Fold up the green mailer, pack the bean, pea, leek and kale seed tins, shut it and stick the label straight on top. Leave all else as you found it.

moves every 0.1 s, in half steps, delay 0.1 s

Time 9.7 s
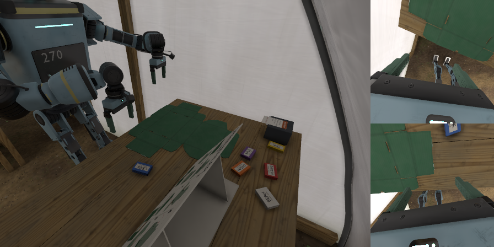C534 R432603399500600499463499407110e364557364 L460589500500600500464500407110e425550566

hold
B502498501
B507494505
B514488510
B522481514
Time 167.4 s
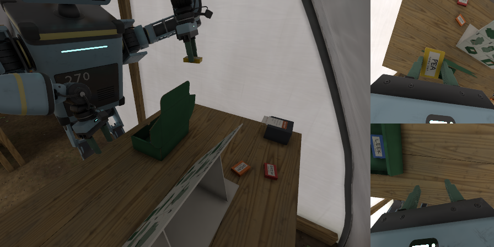C534 R421610373520598496481500402061e364530319 L505541434523597493473500404045e499509511

B467463570
B469465566
B472469560
B475473552
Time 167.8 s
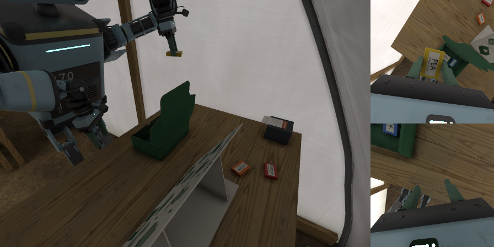C534 R415610381521598501502500400061e371530317 L484541458524597498493500400045e463509533

B479478544
B484483533
B490489522
B495495511
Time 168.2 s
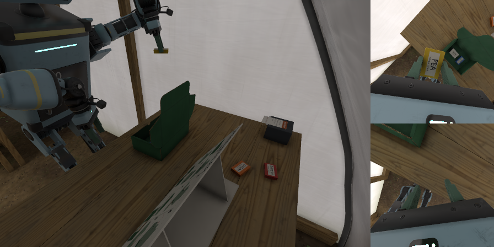C534 R411610386521598504516500401061e375530316 L468541472524597501507500400045e437509543

hold
hold
hold
hold
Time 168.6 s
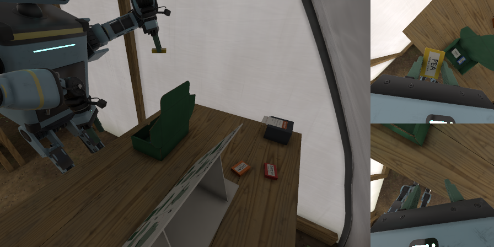C534 R411610387520598504518500402061e376530316 L467542474524597502509500400045e434509544

L497520477500504500500
L499546453500508500500
L501566435500512500500
L503572425500516500500
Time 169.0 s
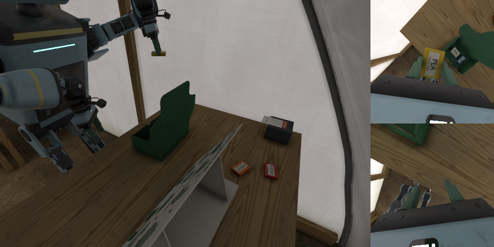C534 R411610387521598504518500402061e376530316 L466546469524597502506500400045e436510541

L500576420500520500500
L499576420498520501500e531520445
L499578420497522499500e527518442
L500576420497524499500
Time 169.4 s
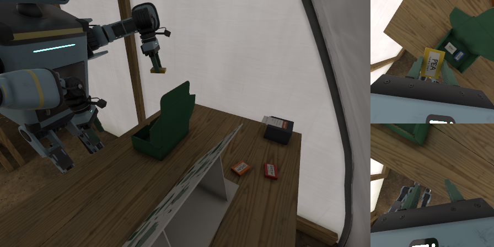C534 R411610387521598504518500402061e376530316 L467564451524597498491500400045e445515526

L501578421500526500500
L501576421500526500500
L500580420499524498500
L500578422497522499500
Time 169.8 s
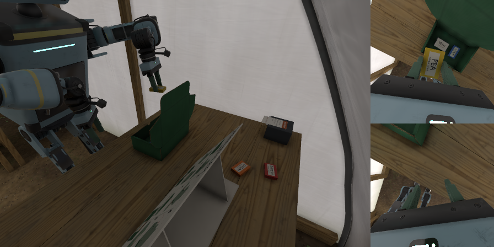C534 R411610387520598504518500402061e376530316 L467579436523597495475501403045e449521515

L500578424498522501500e510538430
L500580424500520500500e507538428
L501582426499518498500e502544428
L500586428499516498500e498550428
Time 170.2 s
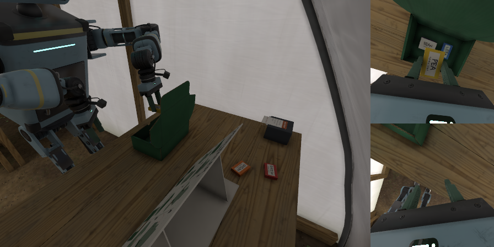C534 R411610387521598504518500402061e376530316 L468596419522597491460500408045e452529499

L502586437499512498500e492552435
L500588446497508499500e490554443
L501580462497504499500e490548456
L502568477
